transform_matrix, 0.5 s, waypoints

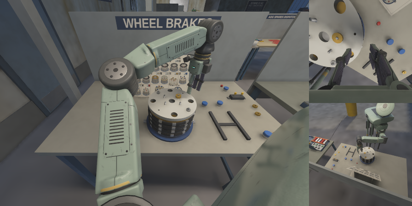R 508 -478 205, 1 0 -100, 7 -100 0, 50. Base. Head -34 40. Camera 226 -48 508, 63 -43 -64, -56 -83 0
matrix: 0.997 0.075 0.006 0.508 0.075 -0.997 0.000 -0.478 0.006 0.001 -1.000 0.205; gripper: 0.050
base: 0.000 0.000 0.000
head: -0.599 0.699

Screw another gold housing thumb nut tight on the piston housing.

matrix: 0.997 0.072 0.005 0.509 0.072 -0.997 -0.003 -0.478 0.005 0.004 -1.000 0.205
base: -0.007 -0.011 0.000
head: -0.598 0.699
